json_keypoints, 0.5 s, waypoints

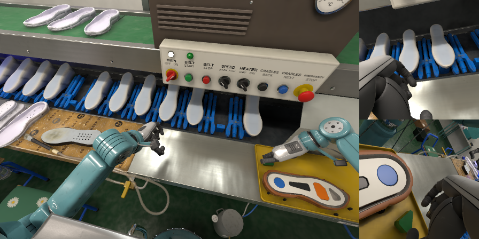R 477 -278 31, 17 8 -98, -42 91 0, 28, tips 16 17 106, 16 77 108, 6 44 74. L 426 134 110, 15 -48 -87, -95 -31 0, 31, tips 16 -15 107, 16 -78 108, 7 -43 74. Base. Head 12 50. Camera 150 16 587, 63 13 -77, 21 -98 0
{"right": {"points": [456.5, -287.8, 149.2, 487.4, -300.1, 31.4, 467.0, -256.4, 31.4], "thumb": [16.0, 17.1, 106.5], "index": [16.0, 76.9, 107.7], "middle": [6.4, 43.8, 74.1]}, "left": {"points": [408.0, 191.2, 213.8, 402.1, 126.3, 109.9, 450.2, 141.9, 109.8], "thumb": [15.9, -15.2, 107.1], "index": [15.9, -78.2, 107.6], "middle": [6.5, -43.4, 74.0]}, "base": [0.0, 0.0, 0.000], "head": [0.211, 0.872]}

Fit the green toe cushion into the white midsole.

{"right": {"points": [455.1, -289.7, 122.4, 485.6, -302.2, 4.5, 465.7, -258.4, 4.6], "thumb": [15.5, 17.0, 106.4], "index": [15.9, 77.0, 107.6], "middle": [6.4, 43.7, 73.8]}, "left": {"points": [408.2, 191.2, 213.6, 402.3, 126.3, 109.7, 450.5, 141.9, 109.5], "thumb": [15.8, -15.0, 107.1], "index": [15.6, -78.3, 107.7], "middle": [6.5, -44.1, 73.4]}}
